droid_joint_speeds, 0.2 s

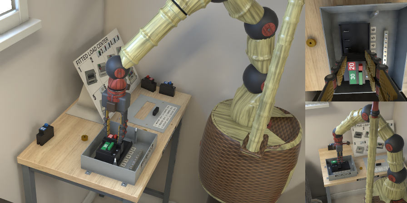R joints -40 14 31 93 0 42 -56, 451 360 102, 0 0 -100, -99 -11 0, 42. Torso joints 266. Camera -97 1357 975, 32 -78 -53, -90 -43 10

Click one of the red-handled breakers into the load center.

[0.01, 0.06, 0.05, -0.01, 0.05, -0.10, -0.09, 0.74, 0.000]
